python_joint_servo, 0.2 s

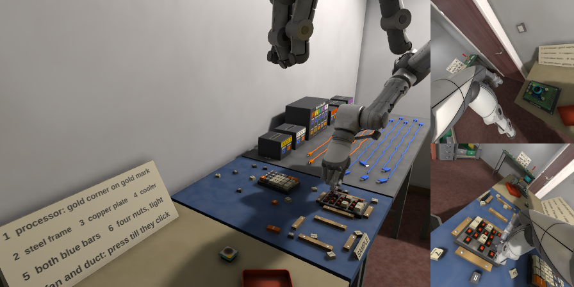R joints -44 55 -8 134 40 -37 -6, 267 -394 49, 1 0 -100, 85 52 1, 3, tips 17 37 122, 18 65 124, 7 47 74, -11 44 65. L joints 98 46 -63 85 -108 88 -121, 672 47 521, 0 0 -100, -100 0 0, 104, tips 9 10 133, 25 -112 135, 6 -113 135, -11 -113 131. Torso joints 861. Base. Camera 874 288 542, -28 -89 -36, -95 32 -4
right.servo_j([-0.765, 0.965, -0.132, 2.345, 0.691, -0.638, -0.106])
right.gripper.move(0.003)
right.move_thumb(0.017, 0.037, 0.122)
right.move_index(0.018, 0.065, 0.124)
right.move_middle(0.007, 0.047, 0.074)
right.move_ring(-0.011, 0.044, 0.065)
left.servo_j([1.710, 0.800, -1.094, 1.481, -1.892, 1.535, -2.115])
left.gripper.move(0.104)
left.move_thumb(0.009, 0.010, 0.133)
left.move_index(0.025, -0.112, 0.135)
left.move_middle(0.006, -0.113, 0.135)
left.move_ring(-0.011, -0.113, 0.131)
torso.move(0.861)
base.move(0.000, 0.000, 0.000)

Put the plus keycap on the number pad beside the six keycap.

right.servo_j([-0.834, 0.908, -0.142, 2.371, 0.622, -0.626, -0.113])
right.gripper.move(0.000)
right.move_thumb(0.017, 0.040, 0.122)
right.move_index(0.019, 0.062, 0.123)
left.servo_j([1.710, 0.797, -1.095, 1.477, -1.893, 1.534, -2.117])
